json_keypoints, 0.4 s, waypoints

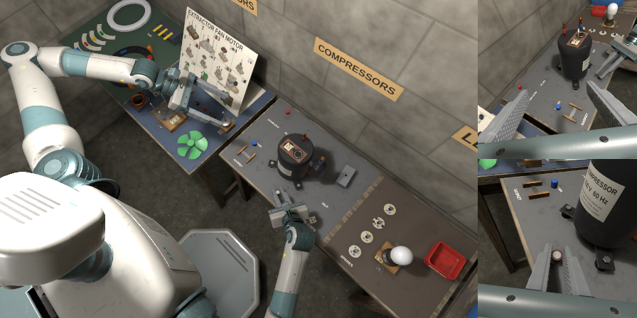R 489 -39 25, 40 68 -62, 86 -51 0, 19. L 510 249 287, 46 -64 -61, -81 -58 0, 100. Base. Camera 236 -220 1068, 22 34 -91, 70 -70 -10
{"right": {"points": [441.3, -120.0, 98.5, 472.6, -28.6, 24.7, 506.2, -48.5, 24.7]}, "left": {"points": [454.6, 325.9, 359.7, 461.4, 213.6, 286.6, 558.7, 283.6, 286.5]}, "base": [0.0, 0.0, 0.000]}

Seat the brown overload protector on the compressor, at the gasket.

{"right": {"points": [469.2, -142.5, 252.5, 489.0, -48.4, 180.0, 508.1, -54.6, 179.9]}, "left": {"points": [454.5, 325.8, 359.8, 461.3, 213.5, 286.7, 558.6, 283.5, 286.6]}, "base": [0.1, 0.0, 0.000]}
